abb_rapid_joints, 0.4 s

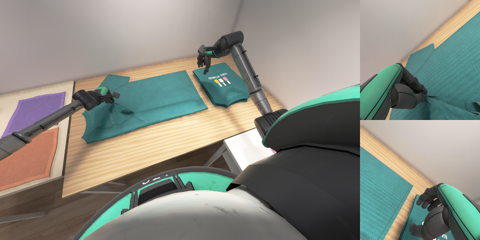R joints 26 33 -4 95 31 -74 6, 576 -338 173, 8 1 -100, 100 2 8, 42, tips 15 18 125, 21 75 125, 4 76 125, -13 76 122, -27 78 110. L joints 59 38 -79 77 23 -39 60, 630 178 48, 21 -1 -98, -98 8 -21, 0, tips 13 -40 125, 22 -50 125, 4 -47 125, -13 -47 122, -27 -49 109. Torso joints 331. Base. Head -20 56. Camera 86 -24 573, 49 -19 -85, -34 -94 2
T_ROB_R: MoveAbsJ [26.3,32.7,-4.4,95.1,31.3,-73.8,5.9], vmax, fine, tool0;
T_ROB_R: g_MoveTo 42.0;
T_ROB_R: Set_thumb [15.2,18.4,124.7];
T_ROB_R: Set_index [21.0,75.1,125.4];
T_ROB_R: Set_middle [3.9,75.8,125.4];
T_ROB_R: Set_ring [-12.6,75.8,121.8];
T_ROB_R: Set_little [-27.1,78.0,109.7];
T_ROB_L: MoveAbsJ [58.6,38.5,-79.1,77.0,23.2,-39.1,60.2], vmax, fine, tool0;
T_ROB_L: g_MoveTo 0.0;
T_ROB_L: Set_thumb [13.4,-40.4,125.2];
T_ROB_L: Set_index [21.6,-50.0,125.4];
T_ROB_L: Set_middle [4.0,-46.7,125.3];
T_ROB_L: Set_ring [-12.6,-47.3,121.5];
T_ROB_L: Set_little [-27.4,-49.2,109.3];
Set_torso [331.2];
Set_base [0.0,0.0,0.0];
Set_head [-20.0,56.0];

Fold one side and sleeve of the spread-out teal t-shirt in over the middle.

T_ROB_R: g_MoveTo 41.9;
T_ROB_R: Set_thumb [15.1,17.7,124.0];
T_ROB_R: Set_index [21.0,75.0,125.4];
T_ROB_R: Set_middle [4.0,75.9,125.0];
T_ROB_R: Set_ring [-12.6,75.4,121.7];
T_ROB_L: MoveAbsJ [61.1,36.2,-80.2,72.9,31.0,-39.7,54.6], vmax, fine, tool0;
T_ROB_L: Set_thumb [16.0,-57.3,119.4];
T_ROB_L: Set_index [20.2,-40.9,121.8];
T_ROB_L: Set_middle [4.9,-43.5,123.6];
T_ROB_L: Set_ring [-12.6,-47.2,121.5];
T_ROB_L: Set_little [-27.1,-49.4,109.2];
